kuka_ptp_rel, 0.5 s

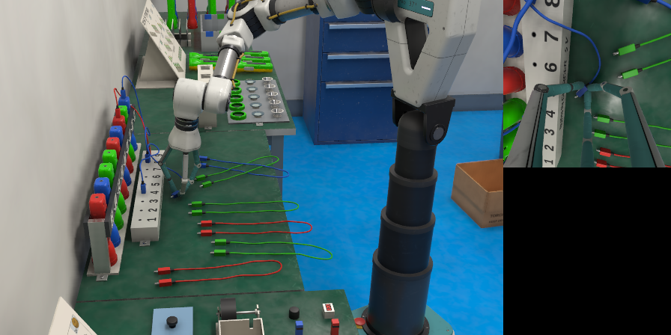R joints 57 58 -87 108 56 -75 -79, 520 -337 11, 9 -13 -99, -71 69 -16, 6, tips 0 -13 198, 4 5 197, -7 5 197. Torso joints 448. Base. Camera 1041 1111 863, -41 -79 -45, -89 46 0

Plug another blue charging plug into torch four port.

PTP_REL {A1 6.49, A2 3.27, A3 4.31, A4 6.91, A5 7.07, A6 -9.18, A7 -1.19}
GRIP(5.3)
SET_thumb({thumb_x 0.0, thumb_y 1.2, thumb_z 0.1})
SET_index({index_x 1.2, index_y -1.5, index_z 0.1})
SET_middle({middle_x -1.1, middle_y -0.2, middle_z 0.3})
